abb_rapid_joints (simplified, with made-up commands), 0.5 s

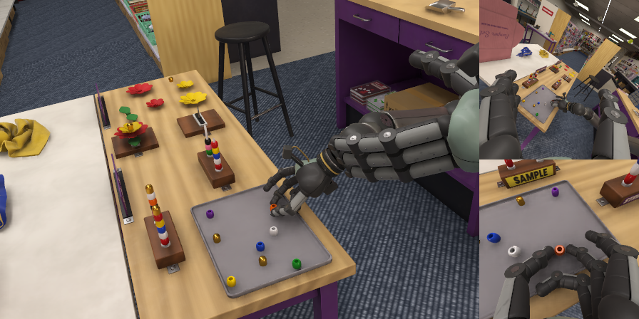R joints 16 30 -27 113 -22 -68 147, 634 -184 22, 76 1 -65, 5 -100 3, 19, tips 0 -17 145, 23 49 147, 0 19 148, -23 -22 98. L joints 31 61 18 144 -62 1 -136, 475 173 433, 70 -70 -15, -60 -68 41, 126, tips 0 76 145, 23 -74 147, 0 -74 147, -23 -74 147. Torso joints 713. Base. Camera 571 630 668, 14 -84 -53, -99 -8 -12
T_ROB_R: MoveAbsJ [16.2,30.5,-27.2,113.3,-21.9,-68.2,146.7], v10, fine, tool0;
T_ROB_R: g_MoveTo 18.7;
T_ROB_R: Set_thumb [0.0,-17.4,144.9];
T_ROB_R: Set_index [23.0,49.3,146.8];
T_ROB_R: Set_middle [0.0,19.0,148.4];
T_ROB_R: Set_ring [-23.0,-21.8,97.7];
T_ROB_L: MoveAbsJ [30.5,61.3,18.1,144.1,-62.1,0.7,-135.9], v10, fine, tool0;
T_ROB_L: g_MoveTo 126.1;
T_ROB_L: Set_thumb [0.0,75.8,144.9];
T_ROB_L: Set_index [23.0,-74.1,146.5];
T_ROB_L: Set_middle [0.0,-74.1,146.5];
T_ROB_L: Set_ring [-23.0,-74.1,146.5];
Set_torso [713.0];
Set_base [0.0,0.0,0.0];

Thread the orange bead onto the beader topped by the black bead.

T_ROB_R: g_MoveTo 0.2;
T_ROB_R: Set_thumb [0.0,-15.1,145.0];
T_ROB_R: Set_index [23.0,49.3,146.7];
T_ROB_R: Set_middle [0.0,9.8,147.2];
T_ROB_R: Set_ring [-23.0,-21.7,97.5];
Set_base [0.1,0.2,0.0];
